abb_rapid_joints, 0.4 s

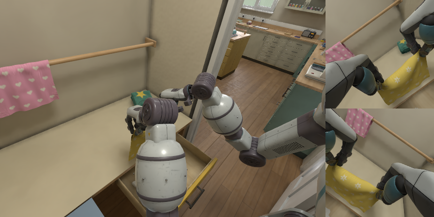R joints 22 12 -19 129 3 -97 21, 578 -99 1021, 12 2 -99, 99 5 12, 0, tips 20 48 153, 31 63 155, 7 63 155. L joints 25 15 -23 128 8 -97 23, 577 84 1023, 10 -2 -99, -99 13 -10, 0, tips 16 -53 151, 29 -65 155, 6 -69 156. Torso joints 563. Base. Camera 226 414 1526, 46 -64 -61, -75 -65 12
T_ROB_R: MoveAbsJ [22.5,11.8,-18.9,129.0,3.3,-96.6,20.8], vmax, fine, tool0;
T_ROB_R: g_MoveTo 0.0;
T_ROB_R: Set_thumb [20.3,48.3,152.7];
T_ROB_R: Set_index [30.7,63.1,155.1];
T_ROB_R: Set_middle [7.1,62.7,154.6];
T_ROB_L: MoveAbsJ [25.2,15.3,-22.5,128.3,7.9,-96.6,22.6], vmax, fine, tool0;
T_ROB_L: g_MoveTo 0.0;
T_ROB_L: Set_thumb [16.3,-52.5,151.4];
T_ROB_L: Set_index [29.4,-65.5,154.9];
T_ROB_L: Set_middle [6.0,-69.4,155.8];
Set_torso [563.3];
Set_base [0.0,0.0,0.0];

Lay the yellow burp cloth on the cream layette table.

T_ROB_R: MoveAbsJ [21.9,11.9,-19.1,127.3,3.2,-95.8,20.6], vmax, fine, tool0;
T_ROB_R: Set_thumb [26.4,85.2,134.8];
T_ROB_R: Set_index [27.8,35.2,142.2];
T_ROB_R: Set_middle [7.4,50.0,147.5];
T_ROB_L: MoveAbsJ [24.5,15.6,-22.9,126.6,7.6,-95.1,22.4], vmax, fine, tool0;
T_ROB_L: Set_thumb [26.5,-85.7,135.5];
T_ROB_L: Set_index [28.7,-40.4,143.0];
T_ROB_L: Set_middle [6.4,-55.3,148.3];
Set_base [-0.1,0.2,0.0];
